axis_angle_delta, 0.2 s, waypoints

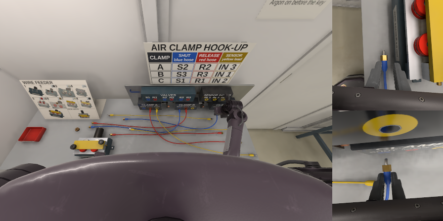R 500 -373 60, 28 0 -96, 0 -100 0, 12. L 188 396 51, 21 38 -90, 98 -13 17, 22. Base. Head 0 60. Camera 119 0 777, 50 0 -87, 0 -100 0

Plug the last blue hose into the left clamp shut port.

right position: 0.8 0.2 0.2; rotation: -0.03 -1.00 0.01 0.4; gripper: 0.0
left position: 0.0 0.0 0.0
base: 0.0 0.0 0.0
head: -0.1 -0.2
